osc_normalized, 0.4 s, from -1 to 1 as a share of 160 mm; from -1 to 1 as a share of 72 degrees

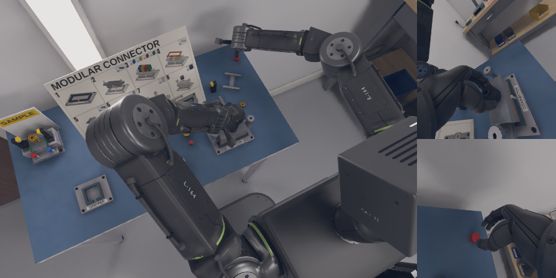R 689 -185 895, 0 0 -100, 73 -69 0, 29, tips 13 19 105, 20 60 106, 6 60 105, -8 34 55, -18 33 50. L 406 -3 944, 0 0 -100, -29 96 0, 28, tips 13 -18 104, 20 -60 105, 5 -59 105, -9 -36 47, -18 -35 43. Base. Camera 151 245 1711, 30 -19 -94, -44 -90 4

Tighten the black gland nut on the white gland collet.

[0.000, 0.000, 0.000, 0.000, 0.000, 0.000, 0.29, 0.000, 0.000, 0.000, 0.000, 0.000, 0.000, 0.000, 0.000, 0.000, 0.000, 0.000, 0.000, 0.000, 0.000, 0.000, -0.006, -0.002, 0.000, 0.000, -0.001, -0.381, 0.65, -0.007, 0.014, 0.002, 0.000, -0.008, 0.002, -0.001, -0.015, 0.008, 0.000, 0.000, 0.000, 0.000, 0.000, 0.000, 0.000, 0.000, 0.000]
